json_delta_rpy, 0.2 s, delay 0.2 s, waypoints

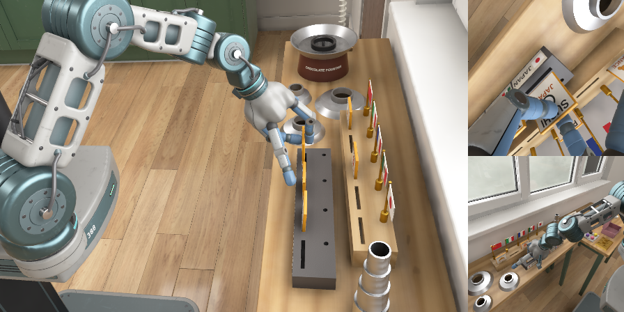R 545 252 96, 48 7 -87, 88 -1 48, 0, tips 0 7 147, 124 0 137, 0 24 158, -129 0 133. Camera 588 -527 729, -18 74 -65, 98 14 -10

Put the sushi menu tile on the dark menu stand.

{"arm": {"position": {"x": 2.3, "y": -1.7, "z": -10.0}, "thumb": {"thumb_x": 0.0, "thumb_y": 1.1, "thumb_z": -1.4}, "index": {"index_x": 1.7, "index_y": 0.0, "index_z": -1.7}, "middle": {"middle_x": 0.0, "middle_y": -9.3, "middle_z": -3.0}, "ring": {"ring_x": -0.3, "ring_y": 0.0, "ring_z": -0.2}}}
